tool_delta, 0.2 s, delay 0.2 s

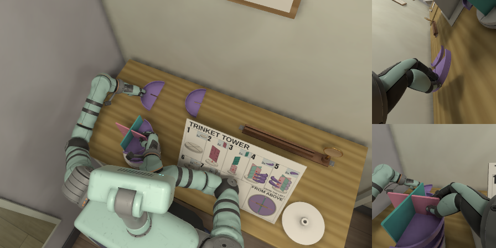R -234 1016 463, -62 63 47, 55 -9 83, 0, tips 15 33 104, 22 44 106, 6 44 106. L -284 1128 735, 21 92 33, -98 17 13, 0, tips 13 -34 104, 19 -43 106, 5 -44 105. Base. Camera 1222, -6 89 45, 100 6 0

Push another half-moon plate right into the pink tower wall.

R498500503500500500500t502527485i494485492m497484491 L548573454496494498500t505472485i497516493m500512492
